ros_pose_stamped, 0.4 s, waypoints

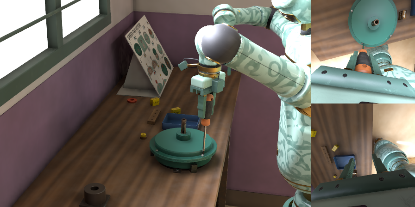R 380 -310 192, 0 0 -100, -99 -17 0, 52. L 386 111 197, 2 1 -100, -49 -87 -2, 31. Base. Camera 243 1558 801, 19 -91 -37, -98 -21 1
right_pose: {position: {x: 0.3803, y: -0.3104, z: 0.1915}, orientation: {x: -0.764, y: 0.645, z: 0.000, w: 0.001}}
right_gripper: {position: 0.0523}
left_pose: {position: {x: 0.3859, y: 0.1111, z: 0.1968}, orientation: {x: -0.967, y: 0.256, z: -0.010, w: 0.009}}
left_gripper: {position: 0.0315}
base: {forward: 0.0000, left: 0.0000, turn_left: 0.000}

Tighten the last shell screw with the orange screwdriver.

right_pose: {position: {x: 0.3809, y: -0.3103, z: 0.1912}, orientation: {x: -0.764, y: 0.645, z: 0.000, w: 0.001}}
left_pose: {position: {x: 0.3838, y: 0.1118, z: 0.1924}, orientation: {x: -0.912, y: 0.410, z: -0.005, w: 0.009}}
left_gripper: {position: 0.0226}
base: {forward: -0.0002, left: -0.0001, turn_left: 0.000}
